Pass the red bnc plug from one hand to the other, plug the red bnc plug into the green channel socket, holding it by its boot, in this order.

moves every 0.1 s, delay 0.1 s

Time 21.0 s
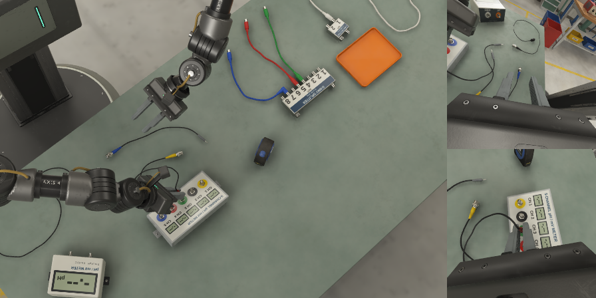C572 R496923356562575522565466432008e392855345 L467907399433556452435485574034e528826480

R501501499505520495500
R500501499505519494500
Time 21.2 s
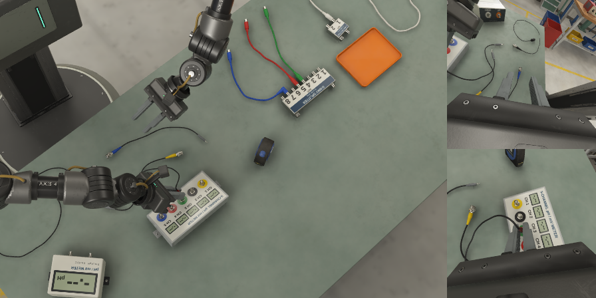C572 R496922356567573514554466423008e390857343 L467907399433556452435484574034e528826480

R500501499505519494500
R500501499505519495500
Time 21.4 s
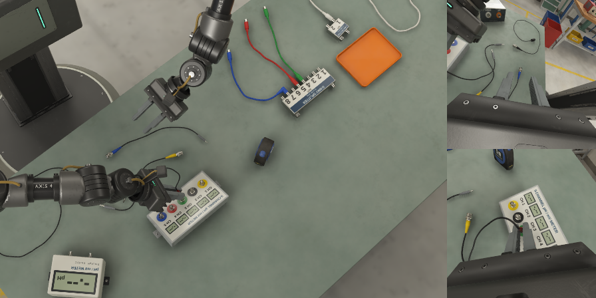C572 R496922356572569508542466416008e387860341 L467907399432556452435484574034e528826480

R500501499505519495500e496512499
R500501499505519495500
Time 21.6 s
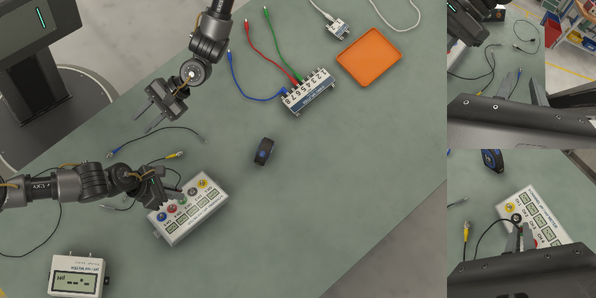C572 R496922356575567500528468410008e385864340 L468907399432556452435484574034e528826480

R500501499505519495500
R500502499505519495500
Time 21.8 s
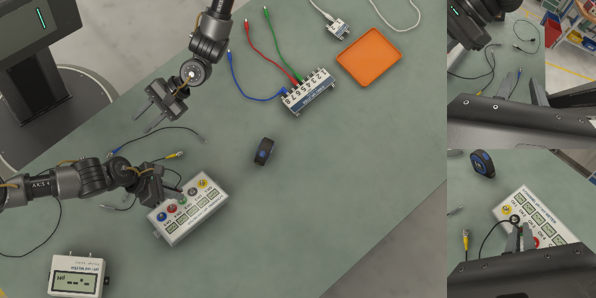C572 R496922356576564492515470406008e385866340 L468907399432556452435484574034e528827480

R500502499505520495500
R500502499505519495500e507511508
